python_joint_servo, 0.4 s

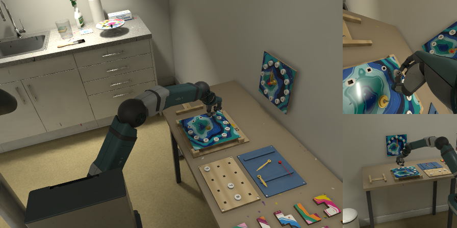R joints 62 32 77 33 -1, 386 -611 69, 0 0 -100, 48 -88 0, 9, tips 18 29 106, 18 63 108, 7 43 68. Torso joints 423. Base. Camera -547 -186 872, 77 -17 -61, -28 -96 -9
arm.servo_j([1.089, 0.555, 1.339, 0.582, -0.017])
arm.gripper.move(0.009)
arm.move_thumb(0.018, 0.029, 0.106)
arm.move_index(0.018, 0.063, 0.108)
arm.move_middle(0.007, 0.043, 0.068)
torso.move(0.423)
base.move(0.000, 0.000, 0.000)

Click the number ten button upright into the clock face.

arm.servo_j([1.090, 0.554, 1.341, 0.581, -0.017])
arm.gripper.move(0.006)
arm.move_thumb(0.018, 0.031, 0.105)
arm.move_index(0.019, 0.060, 0.107)
arm.move_middle(0.007, 0.043, 0.069)
base.move(0.068, 0.000, 0.000)
